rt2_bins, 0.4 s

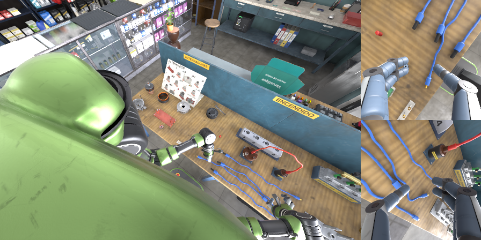R 377 -457 135, 63 -18 -76, 61 -48 63, 44, tips 0 -31 146, 12 30 146, -12 30 147. L 376 -8 117, 29 -21 -93, -87 -46 -17, 48, tips 0 33 146, 12 -32 146, -12 -32 147. Base. Camera 84 39 977, 38 29 -88, 61 -79 0

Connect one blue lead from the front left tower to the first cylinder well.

0 101 70 112 108 176 150 167 128 128 128 128 128 128 128 128 128 101 82 119 159 152 95 157 128 128 128 128 128 128 128 128 128 128 128 128
